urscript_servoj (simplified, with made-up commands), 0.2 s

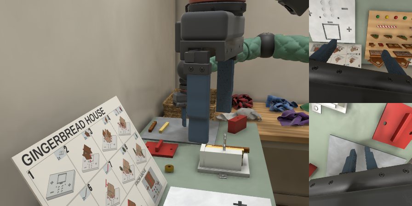R joints 95 31 -99 99 -87 83 -64, 782 -40 94, 0 0 -100, 75 66 0, 22. L joints 29 105 -12 114 109 -100 21, 519 631 347, 0 0 -100, 0 100 0, 110. Torso joints 622. Base. Camera 436 968 453, 42 -87 -25, -90 -43 -2
right: servoj([1.6575, 0.5399, -1.7286, 1.7310, -1.5177, 1.4412, -1.1129])
right: rq_move(205)
left: servoj([0.5021, 1.8316, -0.2164, 1.9955, 1.9048, -1.7371, 0.3620])
left: rq_move(0)
set_torso([0.622])
set_base([0.000, 0.000, 0.0000])

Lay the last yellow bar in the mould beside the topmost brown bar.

right: servoj([1.6489, 0.5284, -1.7423, 1.6244, -1.5116, 1.4301, -1.0431])
left: servoj([0.5042, 1.8321, -0.2201, 1.9962, 1.9046, -1.7355, 0.3616])
set_torso([0.623])
set_base([0.000, 0.000, 0.0004])
